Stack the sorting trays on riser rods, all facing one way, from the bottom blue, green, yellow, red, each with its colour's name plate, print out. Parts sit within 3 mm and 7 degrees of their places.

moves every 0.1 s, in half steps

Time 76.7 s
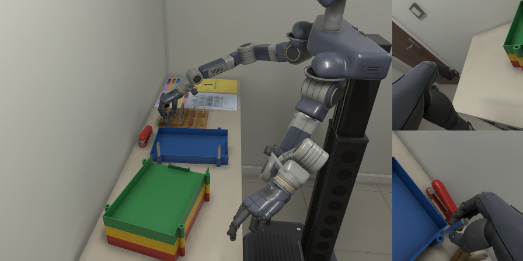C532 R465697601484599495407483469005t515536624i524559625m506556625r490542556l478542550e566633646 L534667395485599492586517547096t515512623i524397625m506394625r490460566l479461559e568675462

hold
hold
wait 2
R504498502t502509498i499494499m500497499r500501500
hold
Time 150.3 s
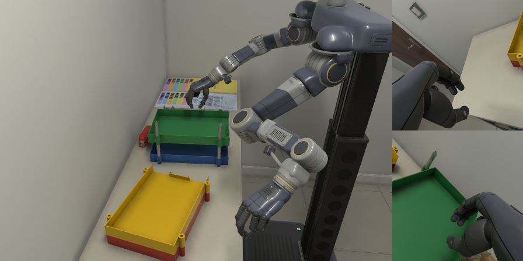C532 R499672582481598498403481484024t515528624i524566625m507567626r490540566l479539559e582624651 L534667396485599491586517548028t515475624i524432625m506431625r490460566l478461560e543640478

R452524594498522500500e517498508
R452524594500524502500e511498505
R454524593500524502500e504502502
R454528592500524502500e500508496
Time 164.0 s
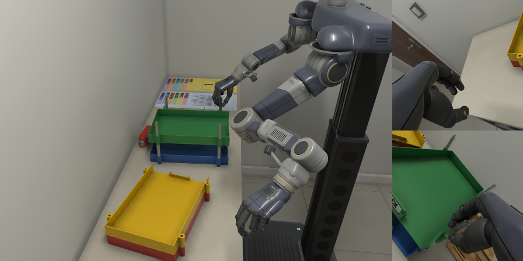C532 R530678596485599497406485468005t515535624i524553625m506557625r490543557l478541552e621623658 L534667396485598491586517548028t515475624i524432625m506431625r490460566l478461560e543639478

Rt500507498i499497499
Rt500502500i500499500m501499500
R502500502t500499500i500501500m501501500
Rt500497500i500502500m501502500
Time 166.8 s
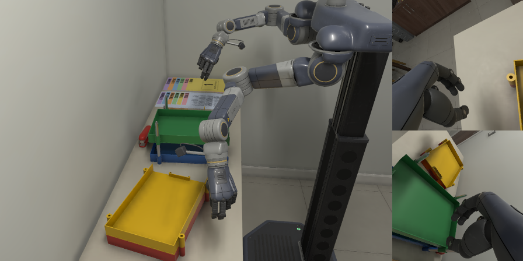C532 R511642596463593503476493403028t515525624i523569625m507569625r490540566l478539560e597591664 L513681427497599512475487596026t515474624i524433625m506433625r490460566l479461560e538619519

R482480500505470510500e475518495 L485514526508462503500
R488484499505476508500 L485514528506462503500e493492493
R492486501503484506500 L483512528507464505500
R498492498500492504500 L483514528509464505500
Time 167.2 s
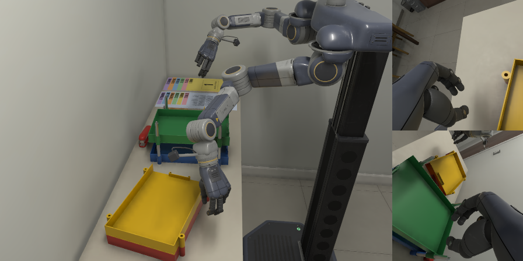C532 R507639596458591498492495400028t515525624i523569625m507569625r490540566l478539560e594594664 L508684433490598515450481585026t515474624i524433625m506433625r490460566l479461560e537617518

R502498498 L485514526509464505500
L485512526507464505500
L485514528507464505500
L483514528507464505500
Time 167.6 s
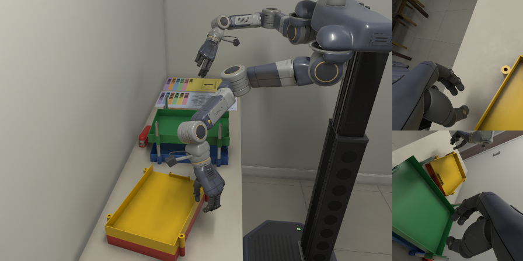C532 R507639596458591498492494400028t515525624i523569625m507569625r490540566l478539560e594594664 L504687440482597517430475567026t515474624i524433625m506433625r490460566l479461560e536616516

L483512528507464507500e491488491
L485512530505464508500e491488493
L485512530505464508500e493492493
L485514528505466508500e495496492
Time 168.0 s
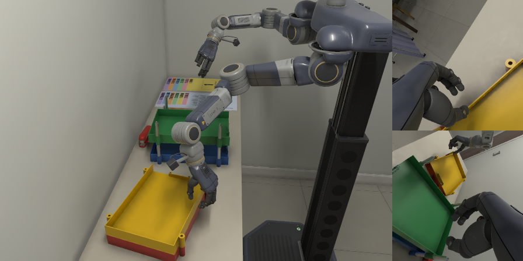C532 R507639596458591498492494400028t515525624i523569625m507569625r490540566l478539560e594594664 L500690446472595514416469544026t515474624i524433625m506433625r490460566l479461560e535614515

L486516524505468506500e497496494
L492524517503478506500
L495528509502488504500
L500518502
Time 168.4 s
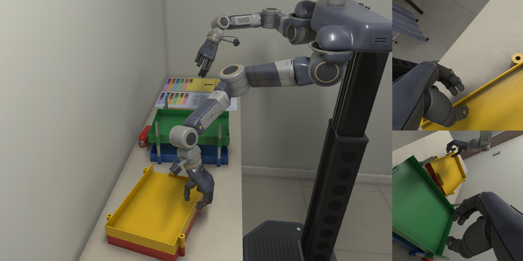C532 R507639596458591498492494400028t515525624i523569625m507569625r490540566l478539560e594594664 L497695450468594511411466531026t515474624i524433625m506433625r490460566l479461560e534615514

L502506500
L502500500
hold
L502502500t500495500i500503500m500504500
L502522500t500494500i500504500m500505500
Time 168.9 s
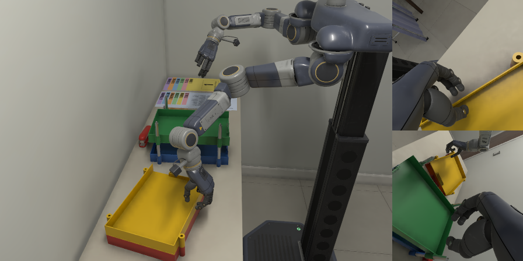C532 R508639596458591498492494400028t515525624i523569625m507569625r490540566l478539560e594594664 L497696450468594511412466531022t515471625i524434625m506435625r490460566l479461560e534615513

L502544498t500494500i500504500m500505500
L502550498t500495500i500504500m500505500
L502544498t500495500i500504500m500505500e500518482
L504526500t500495500i500505500m500505500
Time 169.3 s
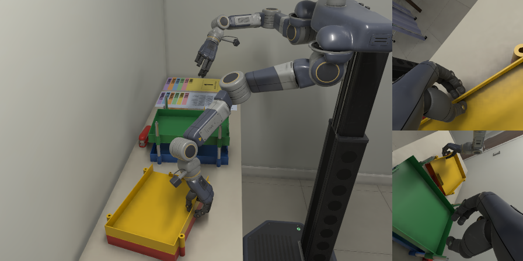C532 R507639596458591498492494400028t515525624i523569625m507569625r490540566l478539560e594594664 L497707450468594512411466531009t515465625i524439625m506441625r490460566l479461560e535620510

Lt500495500i500505500m500505500
Lt500495500i500505500m500505500
L502498500t500495500i500505500m500505500
Lt500500499i500505500m500500499
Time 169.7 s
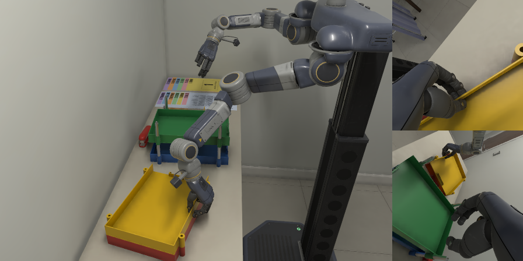C532 R508639596458591498492494400028t515525624i523569625m507569625r490540566l478539560e594594664 L498707450468594511411466531002t515462625i524444626m506444626r490460566l479461560e535620510

Lt500496499i500501500m500503499
Lt502481493i498507497m499509495r500500498l500500498
L500498498t504467485i496514493m499516491r500500497
L502486498t506460477i495519490m498520488r500500497l501500497
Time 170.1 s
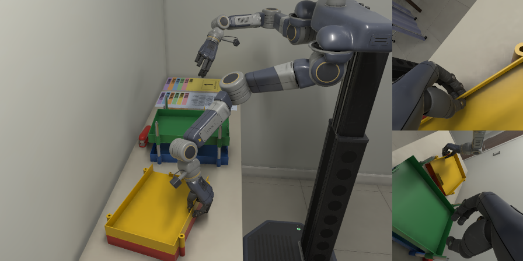C532 R507639596458591498492494400028t515525624i523569625m507569625r490540566l478539560e594594664 L497707450468594511411466531000t515459624i523445625m507445626r490460564l479461558e535620510

L502470498m498521488r500500497
L502456500t505462478r500500497l501499498
R504498500 L502450500r500500497l500500498
L502458500i492516492r500500497l500500498
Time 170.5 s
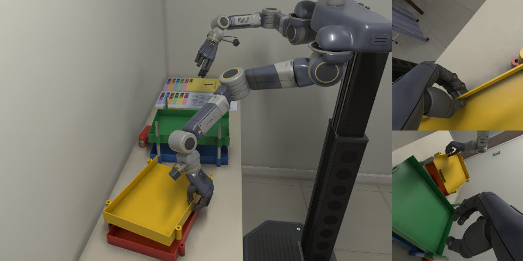C532 R507639596458591498492494400028t515525624i523569625m507569625r490540566l478539560e594594664 L497698450469594511411467532000t516459624i528447624m506445626r490460561l479460555e535617513

L504470498
L502484498r500499497l500499498
hold
hold
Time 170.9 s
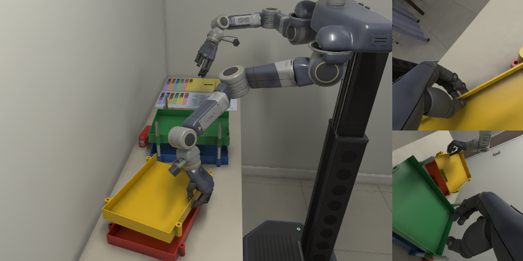C532 R507639596458591498492495400028t515525624i523569625m507569625r490540566l478539560e594594664 L497696450469594511411467532000t516459624i528447624m506445626r490459558l478459553e535616513

Li491517491m498521487r500499498l500499498
L504494500
L506478503503502506500e497484508
L511458507503504506500t506462478r499498499e498472518
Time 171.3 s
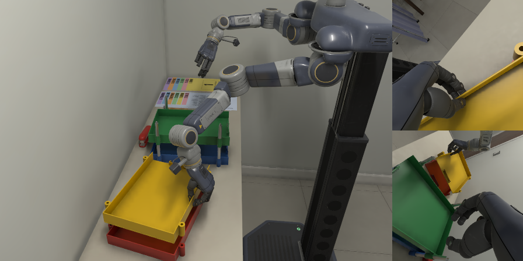C532 R507639596458591498492495400028t515525624i523569625m507569625r490540566l478539560e594594664 L498693450468594512412466532000t515459624i524446625m507445626r490458556l478458551e534615514

L522440514500510504500e506470534
L534426520500516504500e515470549
L547418527500520504500e522466558
L558414532500522504500e529458563
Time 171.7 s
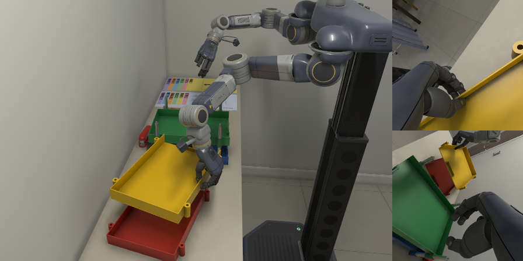C532 R507639596458591498492495400028t515525624i523569625m507569625r490540566l478539560e594594664 L506677455469594516416466543000t516459624i524446625m507445626r490457556l478458551e538608525

L558410536500524502500e532458559
L550410537500526502500e536462554
L535416545502528502500e540458554
L520426552502530502500e541462548
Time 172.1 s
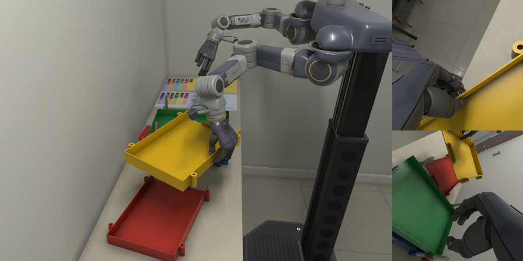C532 R507639596458591498492494400028t515525624i523569625m507569625r490540566l478539560e594594664 L515661463473594520425466557000t516459624i524446625m507445626r490457556l478458551e546599538

L506448560502532502500e547474547
L497470563500534504500e551484545
L493486565502536504500e548492537
L493494567502534502500e548494533
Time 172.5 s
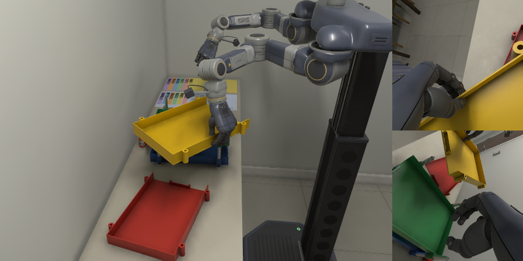C532 R507639596458591498492494400028t515525624i523569625m507569625r490540566l478539560e594594664 L515653480480594527445466576000t516459624i524446625m507445626r490457556l478458551e558596548

L493498569502534502500e550494531
L492498571502536502500e549500527
L490498574504536504500e547498523
L488498576504534502500e542494520
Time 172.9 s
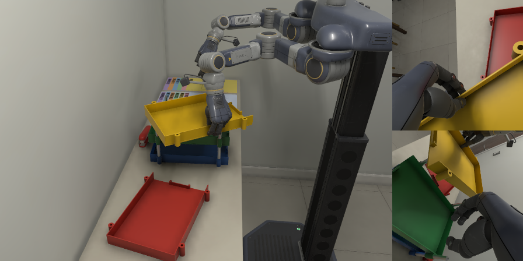C532 R507639596458591498492494400028t515525624i523569625m507569625r490540566l478539560e594594664 L513654496488594532467466588000t516458624i524446625m507445626r490457556l478458551e569596555

L484498578504534502500e538494516
L478496579504534502500e532492513
L467496582504534502500e521496508
L455496583504532502500e504496502
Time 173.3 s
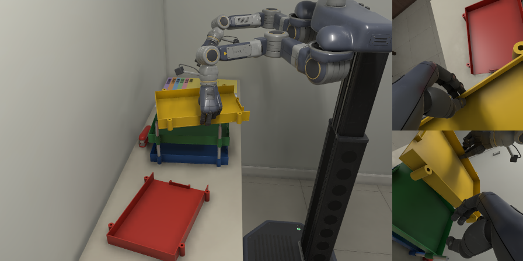C532 R507639596458591498492494400028t515525624i523569625m507569625r490540566l478539560e594594664 L506653515497594533490466594000t516459624i524446625m507445626r490457556l478458551e577595558

L444498580504528502500t505463479e487498495
L440498579504524502500e473496491
L447496572504518502500e473492491
L462496562504512502500e479494492
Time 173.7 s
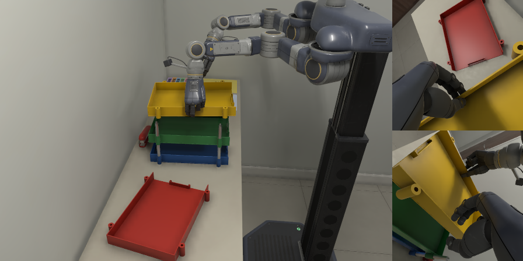C532 R507639596458591498492494400028t515525624i523569625m507569625r490540566l478539560e594594664 L494654532502594533506467594000t516459624i524446625m507445626r490457556l478458551e574595556

L479494547e483496494
L493496531e492496497
L500496514e490494497
L502496502e496496498
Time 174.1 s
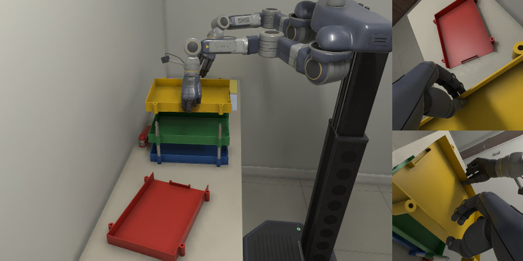C532 R507639597458591498492494400028t515525624i523569625m507569625r490540566l478539560e594594664 L492653539502594534507466594000t516459624i524446625m507445626r490457556l478458551e572595556

Le496498498
hold
R502500498502500500500 L502496498504500500500
R498510498506496499500
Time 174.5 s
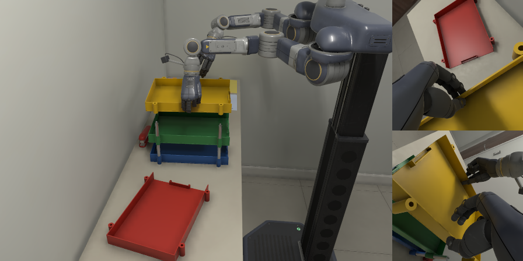C532 R507639597458591499493495400028t515525624i523569625m507569625r490540566l478539560e593594664 L492653539502594534507466594000t516459624i524446625m507445626r490457556l478458551e572595556

R492522497508494499500t500504500i500496500m499496500
R494534497t500505500i500495500m499495500
R500540496i500495500m500495500e494518497
R502536498t500504500i500495500m500495500
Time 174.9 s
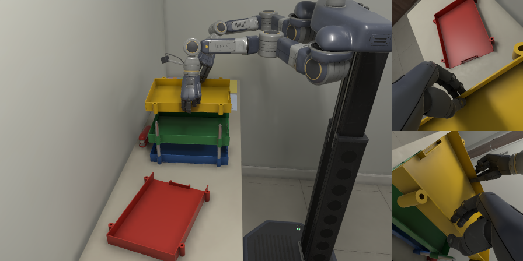C532 R506647597458591501495498400018t515530624i523563625m506564625r490540566l478539560e591597663 L492653539502594534507466594000t516459624i524446625m507445626r490457556l478458551e572595556

R504526498t500504500i500495500m500495500 L504496498504500500500
R504514498t500504500i500495500m500495500
Rt500504500i500495500m500495500
Rt500504500i500495500m500495500
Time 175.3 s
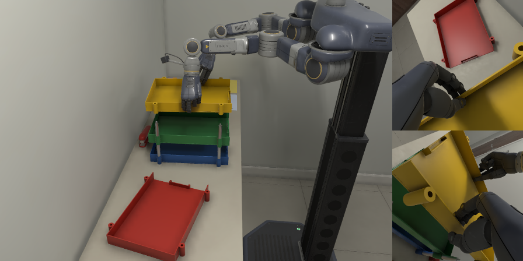C532 R506650597458591501495498400009t515534624i523558626m506558625r490540566l478539560e591599663 L492653539502594534507466594000t516459624i524446625m507445626r490457556l478458551e572595556

Rt500504500i500494500m500495500
Rt500504500i500494500m500495500
R504500498t499504500i500499499m500500499 L504498496
R506510497t499505500i500500499m500501499 L504506496502502500500
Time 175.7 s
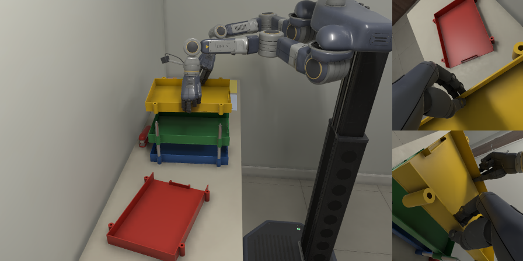C532 R506650596458591501495498400001t515539625i524554626m506555626r490540566l478539560e591599663 L492654539503594534507466594000t516459624i524446625m507445626r490457556l478458551e572595556

R508522497498502500500t500507498i499493498m500494498 L504516496500502500500
R508528497t503520491i497484495m499486494r500500498l501500498 L502520496
R508530497498502500500t505532482i494477490m498480489r500500497 L502520498500502502500
R506528499496502502500t506537478i493478489m498480488l501501497e508518499 L502518496
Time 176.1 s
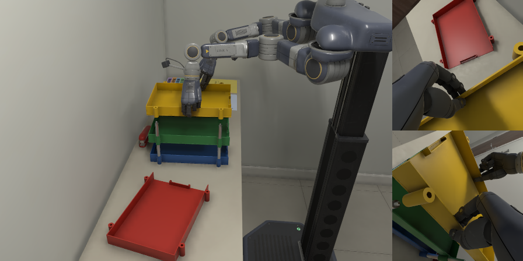C532 R507657596458591499493496400000t515540624i525552626m507552625r490540564l479539558e592603662 L492659539503595532509468594000t515459624i524446625m507445626r490457556l478458551e573598556

R506522499r500500497e506514499 L504514496500502502500
R506512497500502500500m498482489r500500497l501500498 L504508496
Rt506536479l500500498
Rr500500497l500500498 L502496496504500500500
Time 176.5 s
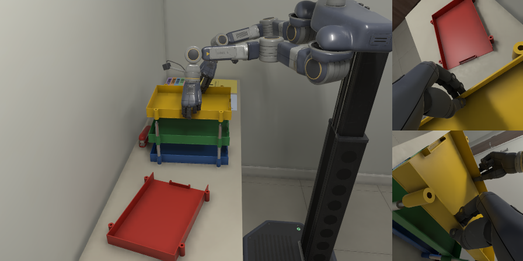C532 R507659596458591499492495400000t515541624i524552626m506553625r490540561l479540555e593605662 L492661539502595531510469595000t515459624i524446625m507445626r490457556l478458551e573600556

hold
R502500500r500501497l500501498 L502496496
R502506500 L502500496
R500512500498498502500 L502506496502498502500
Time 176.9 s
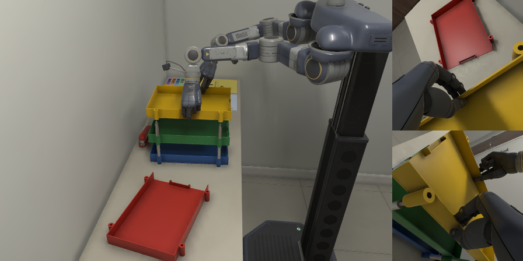C532 R507660596458591498493495400000t515541624i524552626m507553625r490541558l479541553e593605662 L492662539502595531510469595000t515459624i524446625m507445626r490457556l478458551e573600556

R500514500r499501499l500501498 L502510496
R502512500 L502510496
R502512498 L502510496
R502512498502500500500r500501499 L504510496
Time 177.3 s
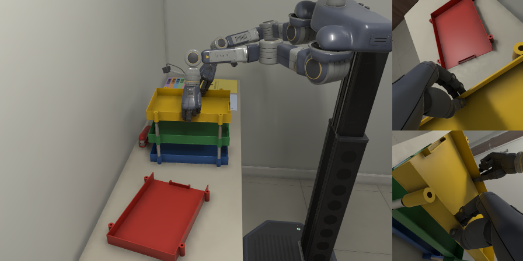C532 R507664596457590497493494400000t515541624i524552626m507553625r490542557l478542551e594609662 L492665539502595530509470595000t515459624i524446625m507445626r490457556l478458551e573602556

R502512500 L504510496
R502510500 L502508496
Le490496497
hold
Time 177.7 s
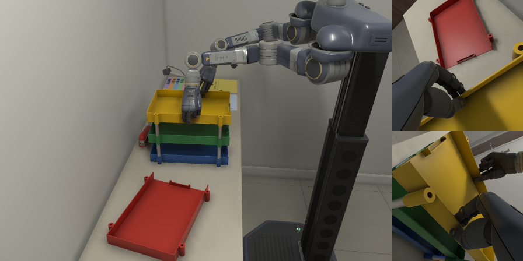C532 R507665596457590498494494400000t515541624i524552626m507553625r490542556l478542551e593610661 L492666539502595531509469595000t515459624i524446625m507445625r490457556l478458551e573603555

hold
Rt505528486i495483492m498486492 L502500498500500500500t503471486i496514493m498516491
R502500502t501510497i498494498m499495498 L502498500t501490496i499505498m499506497
Rt500499500i500501500m499501500 Lt500501500i500499500m499499500
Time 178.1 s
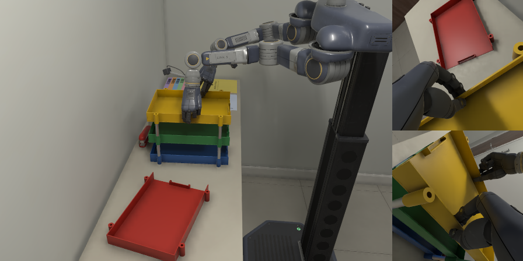C532 R507665596457590498494494400000t515540624i524553626m508553626r490542556l478542551e593610661 L492666539502596529509471595000t515460624i524446625m507446625r490457556l478458551e573603555

Rt499498500i500502500m499502500 L502498498502500500500t500502500i501498500m499498500
R502500500t500497500i500504500m500503500 Lt500502500i500497500m500496500
R502496500t500501500i500499500m500499500 L502496498t500499500i500499500m500499500
R502482498t500496500i500504500m499504500 L502482498t500504500i500495500m500495500r500501501l500500501
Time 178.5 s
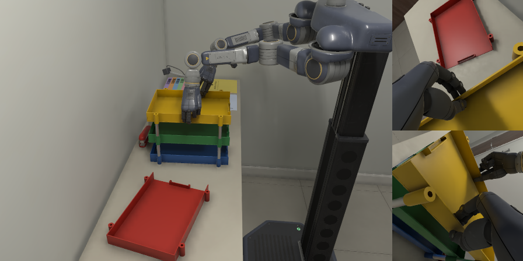C532 R507665597457590498494495400003t515538624i525556627m507556626r490542556l478542551e594610661 L492666539502595530509470595004t515462625i524443625m507442625r490457556l478458551e573603555

R502466496t500492500i501514500m500510499r500498503l500499501e496478504 L504468498t500512500i500488501m500489500r500502504l501502503
R504454496i500515499m499511498r500498506l501498505e494470505 L504454498t500512500i500490501l501502505
R504450500500502500500i499506499m500505500l500499504e498474504 L503450492r500501506l500501504
R503458514500512496500i499498499l500499503e509474507 L504458463498506500500l500500502e496478500
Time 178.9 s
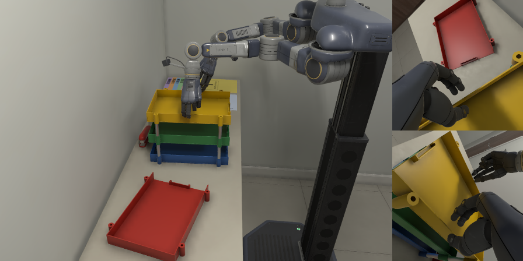C532 R507655597458591499492495400021t515530624i524568626m507566625r490540562l478540555e594604663 L492656538502595530510470595026t515474625i524433626m507432625r490459561l478460556e573598556

R503472530499522494500t500499500r500500502l501498503e519472508 L505472431494514501500r500500502l500500502e494488501
R504490540497530492500r500500502l501499503e525478509 L506488409492518501500i500499500r500500502e496504496
R507506546497534492500i500499500r500500502e527482507 L507502399490518501500r500500502l501500502e496512496
R507520546497534492500r500500502 L509508394490518503500r500500502e491516495
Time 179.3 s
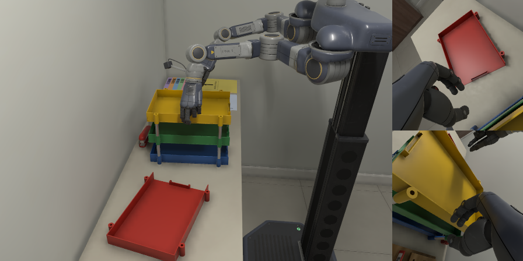C532 R508655607464593506469494405020t515530624i524565625m507565625r490540564l479539558e599599664 L493655518505597523522476594028t515474625i524432626m507431625r490459564l478460558e573598556

R505526542497534492500r500500502l500500501 L511508396490520503500r500500502l501500501e487514493
R504534536497536490500l500500501 L515510396490520503500l500500501e487512493
R504538534497536490500l500500501 L519510395490520503500e487512493
R504538534495536492500 L519510395490518503500l500501501e481512490
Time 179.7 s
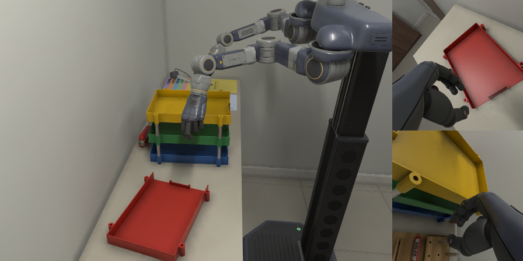C532 R508663616473596512444494417020t515530624i524565625m507565625r490540566l478539559e602596665 L496657495505599516537483591028t515475625i524432626m507431625r490459566l478460559e570600554

R504540536495534492500 L521510397490518503500e474510487
R504540536495534492500 L523508397490520505500e470504485
R504540534493536495500 L525508399490520505500
R504540534493536495500 L529510398490520505500
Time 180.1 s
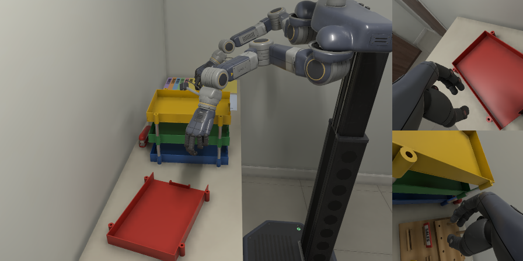C532 R509671623480597513426494433020t515530624i524565625m507565625r490540566l478539559e604595665 L500659475504599510548490587028t515475625i524432626m507431625r490459566l478461560e563601551

R506540534493534495500 L531510398490520505500
R506540534493534495500 L533510400490520505500
R504540536491536495500e496510498 L535510400492520505500e445518454
R504540536491536495500 L538510401493520507500e443528442
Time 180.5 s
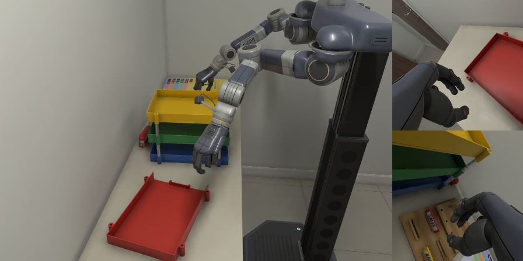C532 R510681633489599511409494458020t515530624i524565625m507565625r490540566l478539559e604597665 L508661451501600502562498578028t515475625i524432626m507431625r490459566l478461560e552605542

R504540534492536497500 L540510401493520507500e444542432
R506540536492536497500 L542510403493520507500e447550421
R506538538492536497500 L542508403493520507500e452554411
R506538538492536499500 L546508405493520507500e459554398
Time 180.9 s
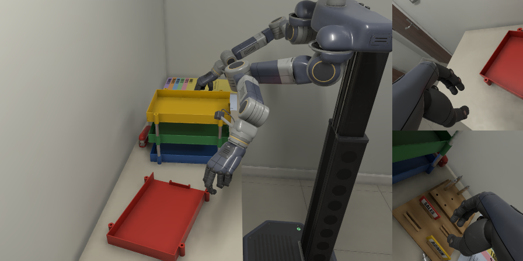C532 R511691641494600507401495484020t515530624i524565625m507565625r490540566l478539559e607606664 L516663429496600497573505568028t515475625i524432626m507431625r490459566l478461560e540615525

R506540536492536501500 L548510404493520507500e464546391
R506540534492534499500 L550510406493520509500e471540384
R504538534492532499500 L550510408493520509500e481534377
R503536524494522501500 L552510408495518509500e490530374
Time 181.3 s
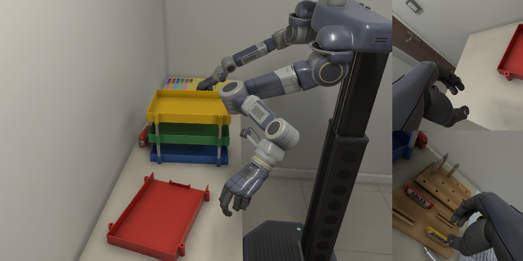C532 R512700648495600501401495509020t515530624i524565625m507565625r490540566l478539559e611619661 L527666409490599493582512556028t515475625i524432626m507431625r490459566l478461560e534624499

R503532512498512500500 L551510414495518509500e501524379
R502518504 L543508431495514507500e508514407
L531506452496508504500
L516502476498504502500
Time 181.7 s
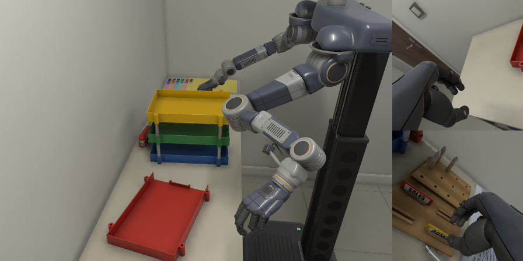C532 R512703649495600501401495512020t515530624i524565625m507565625r490540566l478539559e612623659 L534667396485599492586517548028t515475625i524432626m507431625r490459566l478461560e535628478

R502500500
hold
hold
hold
